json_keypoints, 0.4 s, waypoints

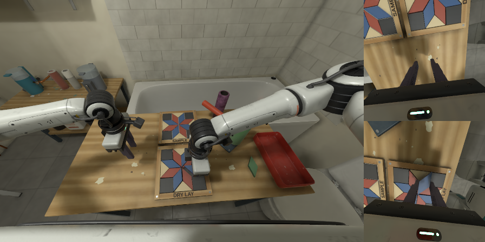R 319 -55 49, -1 0 -100, -100 -6 1, 36. L 381 210 93, 0 1 -100, -100 -6 0, 42. Base. Head 0 50. Camera 147 0 564, 64 0 -77, 0 -100 0
{"right": {"points": [320.1, -54.1, 169.1, 347.6, -53.0, 48.9, 291.3, -56.2, 49.3]}, "left": {"points": [380.5, 209.5, 212.6, 349.4, 208.4, 92.6, 411.7, 212.5, 92.7]}, "base": [0.0, 0.0, 0.000], "head": [-0.002, 0.872]}

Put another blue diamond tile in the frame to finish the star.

{"right": {"points": [319.8, -48.4, 166.2, 345.0, -46.3, 46.1, 293.6, -50.0, 46.3]}, "left": {"points": [380.4, 209.3, 212.8, 349.4, 208.1, 92.8, 411.6, 212.2, 92.8]}, "head": [-0.001, 0.870]}
